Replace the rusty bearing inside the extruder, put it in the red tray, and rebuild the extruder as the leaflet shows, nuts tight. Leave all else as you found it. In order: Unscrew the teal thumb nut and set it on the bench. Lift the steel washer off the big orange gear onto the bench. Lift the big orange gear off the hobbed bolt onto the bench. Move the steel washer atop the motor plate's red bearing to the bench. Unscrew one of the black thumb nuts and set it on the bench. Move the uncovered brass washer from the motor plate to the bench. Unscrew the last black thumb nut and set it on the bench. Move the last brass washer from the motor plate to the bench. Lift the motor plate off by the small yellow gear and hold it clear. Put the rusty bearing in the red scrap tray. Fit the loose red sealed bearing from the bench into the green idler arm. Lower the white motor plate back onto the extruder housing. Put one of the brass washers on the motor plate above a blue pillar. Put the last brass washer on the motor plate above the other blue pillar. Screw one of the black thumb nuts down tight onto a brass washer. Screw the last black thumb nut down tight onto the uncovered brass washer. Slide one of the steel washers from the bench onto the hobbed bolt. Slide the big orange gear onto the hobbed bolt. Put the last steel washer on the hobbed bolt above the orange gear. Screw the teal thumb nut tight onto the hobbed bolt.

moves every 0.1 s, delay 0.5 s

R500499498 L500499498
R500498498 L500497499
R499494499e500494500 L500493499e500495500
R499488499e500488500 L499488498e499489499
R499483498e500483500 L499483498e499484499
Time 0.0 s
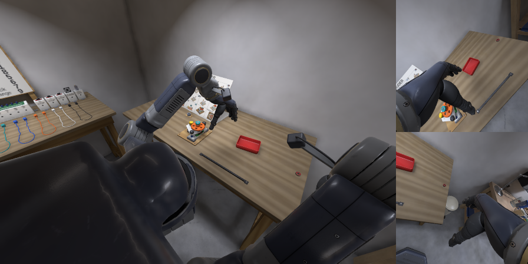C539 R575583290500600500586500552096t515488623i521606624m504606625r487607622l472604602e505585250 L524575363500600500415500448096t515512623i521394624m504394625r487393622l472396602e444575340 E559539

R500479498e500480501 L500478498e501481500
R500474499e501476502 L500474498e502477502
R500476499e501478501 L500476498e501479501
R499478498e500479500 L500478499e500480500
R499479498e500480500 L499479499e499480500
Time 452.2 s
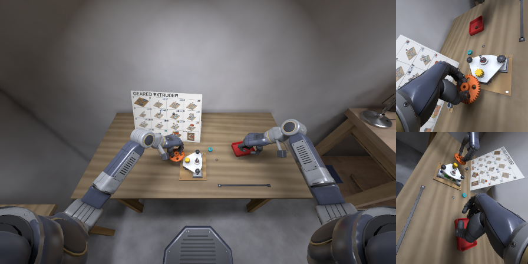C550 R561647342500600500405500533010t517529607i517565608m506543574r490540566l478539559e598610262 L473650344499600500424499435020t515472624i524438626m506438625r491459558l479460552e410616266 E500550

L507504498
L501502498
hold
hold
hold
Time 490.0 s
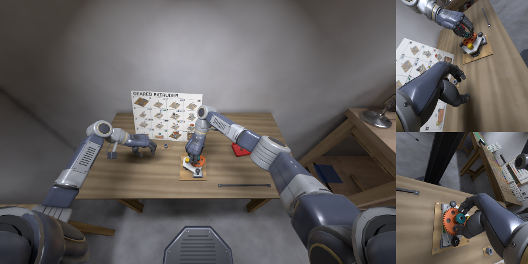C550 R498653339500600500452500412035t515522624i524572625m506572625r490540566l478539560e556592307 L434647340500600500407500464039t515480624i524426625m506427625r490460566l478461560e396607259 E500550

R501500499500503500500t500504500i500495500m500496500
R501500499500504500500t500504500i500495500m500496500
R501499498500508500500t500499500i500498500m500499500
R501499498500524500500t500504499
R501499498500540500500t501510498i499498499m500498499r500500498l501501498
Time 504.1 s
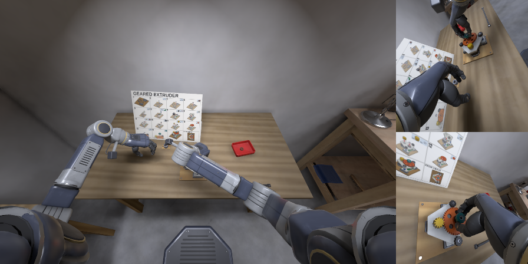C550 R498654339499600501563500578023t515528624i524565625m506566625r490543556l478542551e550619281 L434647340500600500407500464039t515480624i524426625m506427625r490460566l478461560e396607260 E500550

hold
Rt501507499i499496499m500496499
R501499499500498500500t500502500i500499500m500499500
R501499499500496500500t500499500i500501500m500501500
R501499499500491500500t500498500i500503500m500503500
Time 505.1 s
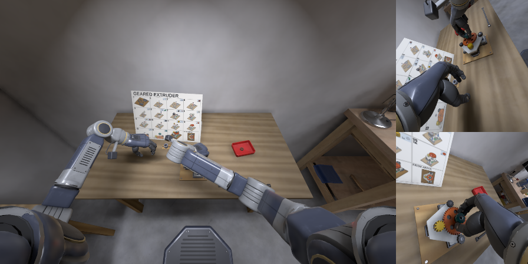C550 R498654339500600500569500573025t515526625i524566625m506567626r490543556l478542551e547618282 L434647340500600500407500464039t515480624i524426625m506427625r490460566l478461560e396607259 E500550

R500499500500446501500l500500503e530497493
R500499500500446501500l500500503
R501499499500447500500t500499500r500500502
R501499498500447500500r500500502l500500502
R501500499499447500500r500500502
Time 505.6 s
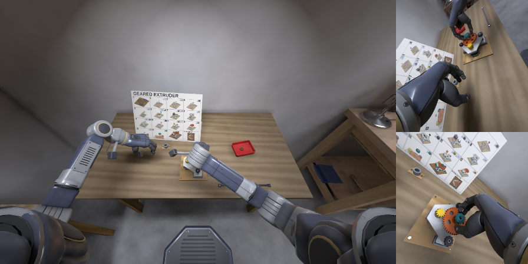C550 R498653339501600500498500600035t515522624i524572625m506572626r490541559l478540554e563623272 L434647340500600500407500464039t515480624i524426625m506427625r490460566l478461560e396607260 E500550

R501500499499446500500l501500501
R500498499499446501500r500499501
R500498499499447501500l501499501
R500498498500447501500
R500498498500446501500
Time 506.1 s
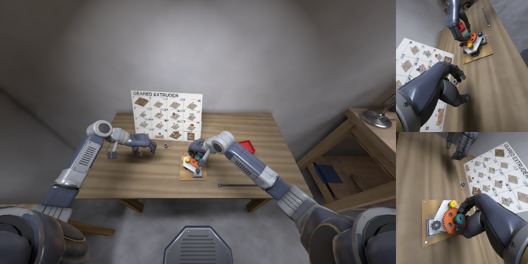C550 R497653339501600501414501551035t515522624i524572625m506572626r490541564l478540558e578615277 L434647340500600500407500464039t515480624i524426625m506427625r490460566l478461560e396607260 E500550

R500499499500446500500e452467533
R501501500500447500500
R502502500500451500500
R501501499500469500500
hold
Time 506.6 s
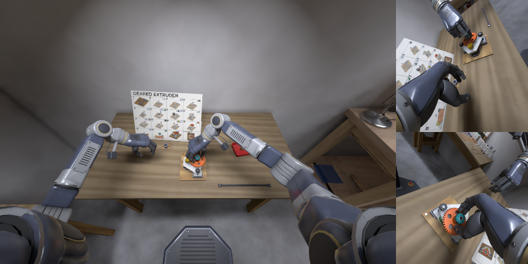C550 R498653338500600500411501454036t515521624i524572625m506572626r490540566l479539560e571600298 L434647340500600500407500464039t515480624i524426626m506427625r490460566l478461560e396607259 E500550

hold
hold
hold
hold
Rt500505500i500495500m500494500
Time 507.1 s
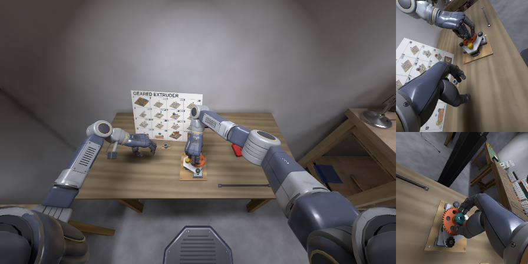C550 R498654338500600500479500402036t515521624i524572625m506572626r490540566l479539560e547587309 L434647340500600500407500464039t515480624i524426625m506427625r490460566l478461560e396607259 E500550

hold
R502499499500501500500t500505500i500495500m500494500
R502499499500503500500t500505500i500495500m500494500
R501499498500504500500t501500500i500495500m500494500
R501499497501508500500t500502499i500499499m500498499
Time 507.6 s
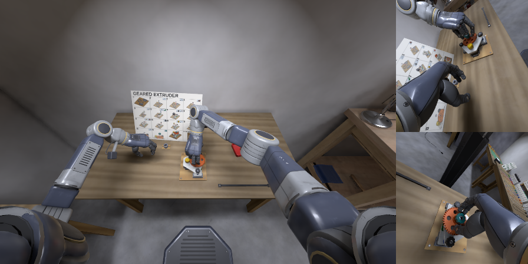C550 R498654339500600500480500402036t515521624i524572625m506572626r490540566l479539560e546587309 L434647340500600500407500464039t515480624i524426625m506427625r490460566l478461560e396607259 E500550

R501499498501526500500t501507498i499499499m500498498r500500499l500500499e529510495
R501499498500544501500t501513497i499498499m500497498r500500497l500500497
R501499498500552501500t502513497i499495499m500495498l501500497
R501499499500554501500r500500497e546528471
R500498499500553501500i499494499r500500497l501501497
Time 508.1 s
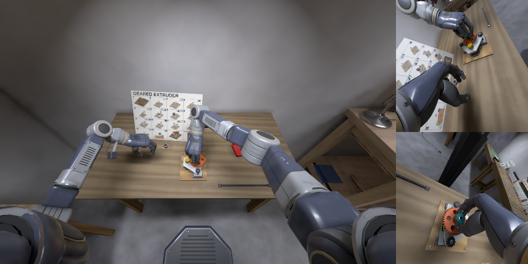C550 R498654339500600500476500403024t515525625i524565626m506564626r490540566l479539560e547587309 L434647340500600500407500464039t515480624i524426626m506427625r490460566l478461560e396607259 E500550

R500498499500553500500m499494498r500500497
R500499499500553500500r500500497l500500498
R500499500500551500500t503511498r500500497l500500498e514522466
R500498500500550500500
R500498500500551500500
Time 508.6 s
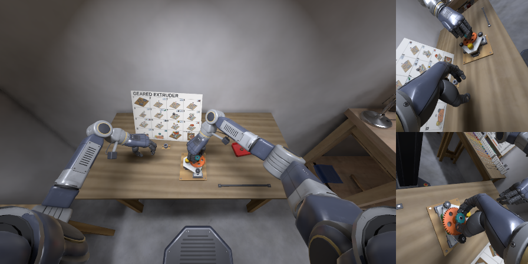C550 R497654338500600500415501447022t514528624i524566625m507565625r490540563l479539557e569599299 L434647340500600500407500464039t515480624i524426625m506427625r490460566l478461560e396607259 E500550

R501499500501552500500m500495498r500501498l500501498
R501499499501553500500
R501499498500554500500
R501500498500554499500t502511497i499494498r499502499l500501499e469507504
R501500498500554499500
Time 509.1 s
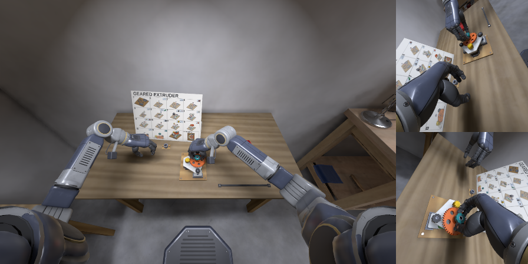C550 R497654339501600500409501541022t514527624i524565626m506564625r490540559l479540553e580612280 L434647340500600500407500464039t515480624i524426625m506427625r490460566l478461560e396607259 E500550

R501500498500554499500
R501500498500554499500e462487531
R501501499500552499500
R501500499500536499500
R501499498499514499500
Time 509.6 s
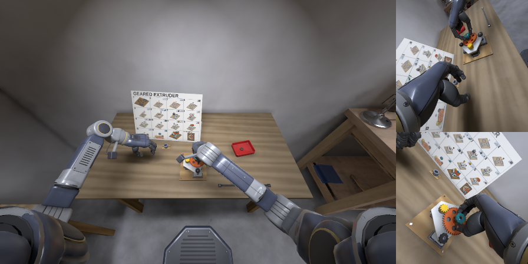C550 R498654339499600500486500599022t515527624i524565626m506564625r490541556l478541551e566623271 L434647340500600500407500464039t515480624i524426626m506427625r490460566l478461560e396607260 E500550

hold
R501500498
hold
Rt501508498i499496499m500497499r500501500
R501500499500499500500t500502500i500499500m500499500r500501500
